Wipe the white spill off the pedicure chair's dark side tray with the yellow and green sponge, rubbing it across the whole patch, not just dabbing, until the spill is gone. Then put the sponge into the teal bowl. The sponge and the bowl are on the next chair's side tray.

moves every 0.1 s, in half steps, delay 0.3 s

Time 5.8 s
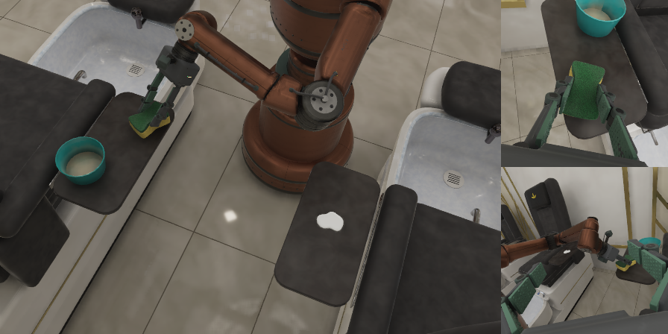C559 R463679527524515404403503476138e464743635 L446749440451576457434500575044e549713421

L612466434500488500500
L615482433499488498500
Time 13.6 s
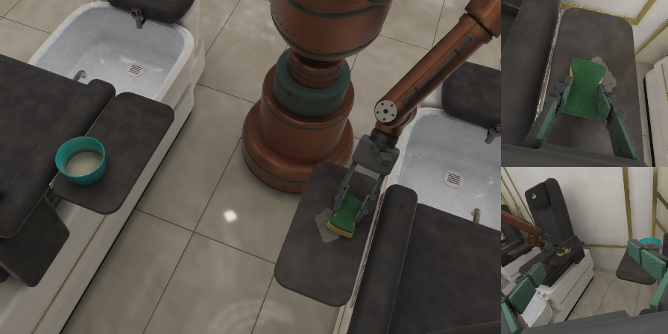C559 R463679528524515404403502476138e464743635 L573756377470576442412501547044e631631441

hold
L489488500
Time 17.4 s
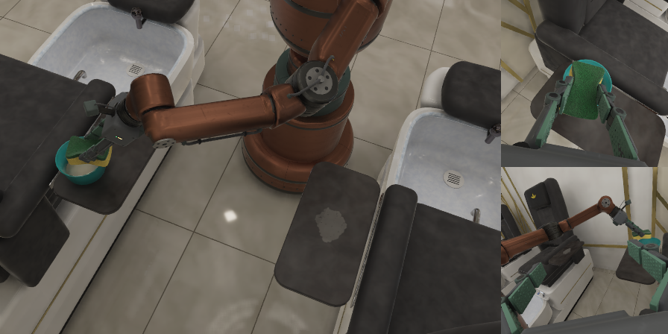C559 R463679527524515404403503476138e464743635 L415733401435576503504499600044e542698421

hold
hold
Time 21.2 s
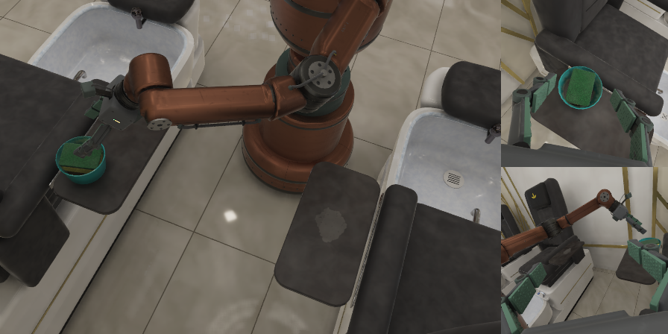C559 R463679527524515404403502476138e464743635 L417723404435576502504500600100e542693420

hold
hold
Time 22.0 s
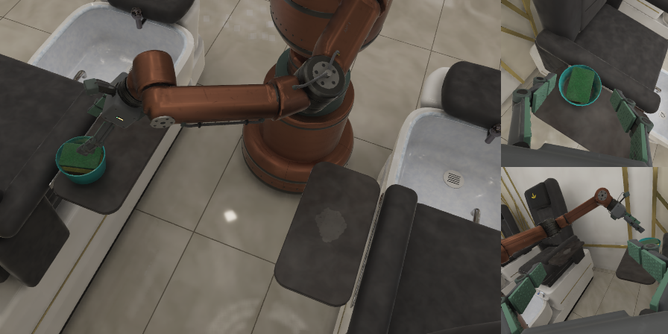C559 R463679527524515404403503476138e464743635 L418722404435576502504500600100e544692419

hold
hold
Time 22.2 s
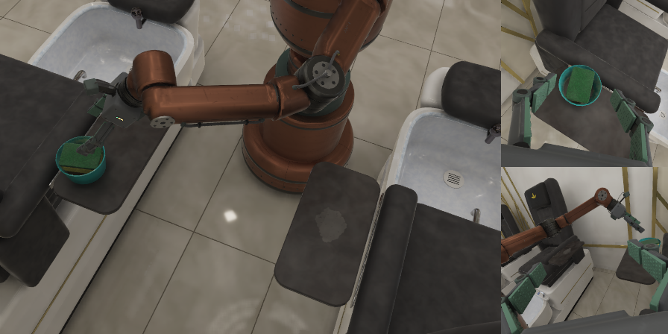C559 R463679527524515404403502476138e464743635 L418722404435576502504500600100e544692419

hold
hold
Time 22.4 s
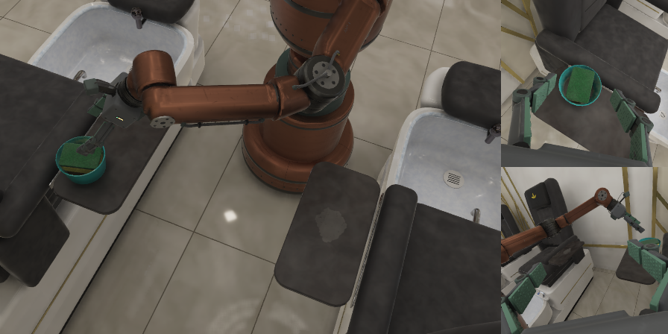C559 R463679527524515404403503476138e464743635 L418722404435576502504500600100e544692419

hold
hold
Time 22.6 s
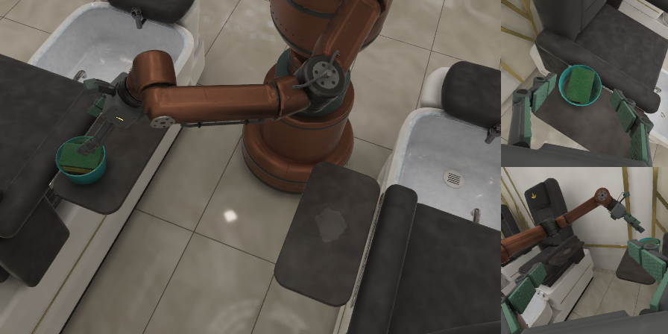C559 R463679527524515404403502476138e464743635 L418722404435576502504500600100e544692419

hold
hold
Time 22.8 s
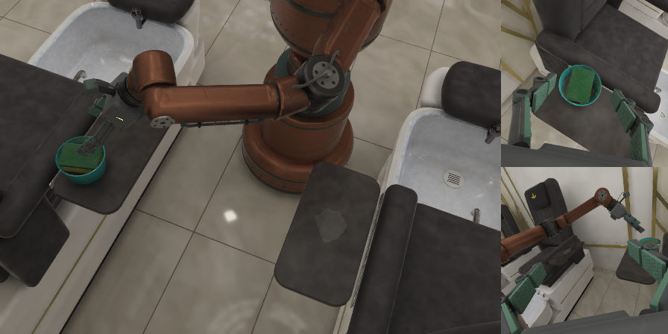C559 R463679527524515404403503476138e464743635 L418722404435576502504500600100e544692419

hold
hold
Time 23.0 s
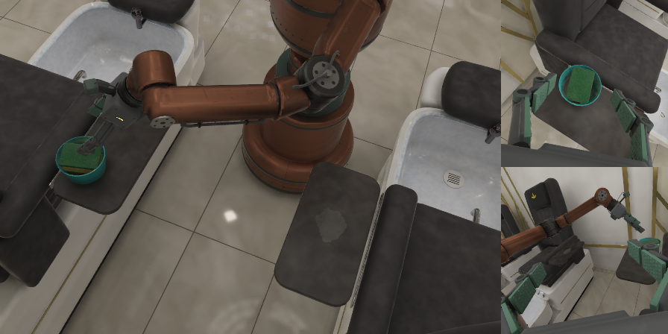C559 R463679527524515404403503476138e464743635 L418722404435576502504500600100e544692419

done
